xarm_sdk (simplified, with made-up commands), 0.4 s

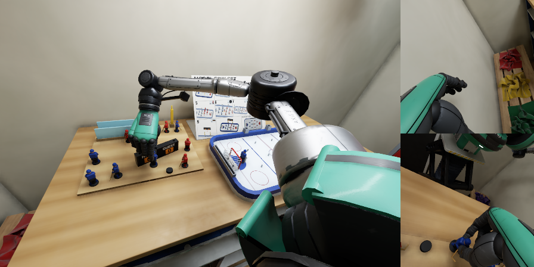R 461 -238 100, 0 0 -100, -70 71 0, 1, tips 15 35 124, 16 60 125, 7 43 68, -10 40 60, -21 39 55. L 314 463 233, 0 0 -100, -100 0 0, 96, tips 15 12 123, 21 -106 124, 4 -106 125, -13 -107 122, -28 -104 102. Base. Head -46 29. Camera 127 -65 439, 54 -63 -56, -71 -70 10
right.set_servo_cartesian([460.8, -237.6, 100.0, -180.0, 0.1, -135.6])
right.set_gripper_position(11)
right.move_thumb(15.3, 35.3, 124.1)
right.move_index(15.6, 59.7, 125.3)
right.move_middle(6.8, 43.4, 68.4)
right.move_ring(-9.6, 40.3, 60.4)
right.move_little(-20.9, 39.1, 54.8)
left.set_servo_cartesian([314.5, 463.1, 232.5, 179.9, -0.1, -90.0])
left.set_gripper_position(850)
left.move_thumb(15.0, 12.0, 123.1)
left.move_index(21.1, -105.7, 124.2)
left.move_middle(4.0, -106.2, 125.3)
left.move_ring(-12.5, -106.9, 121.5)
left.move_little(-28.2, -104.4, 102.2)
base.move(0.0, 0.0, 0.0)
head.move(-45.8, 28.7)

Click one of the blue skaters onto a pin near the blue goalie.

right.set_servo_cartesian([406.6, -308.7, 144.9, -179.8, 0.1, -151.3])
right.set_gripper_position(0)
right.move_thumb(16.3, 47.3, 120.1)
right.move_index(17.6, 47.7, 121.3)
right.move_middle(6.8, 43.4, 65.4)
right.move_ring(-9.6, 41.3, 57.4)
right.move_little(-20.9, 40.1, 52.8)
left.set_servo_cartesian([314.1, 462.8, 232.9, 180.0, -0.1, -90.0])
base.move(0.0, 0.1, 0.0)
head.move(-45.6, 28.6)
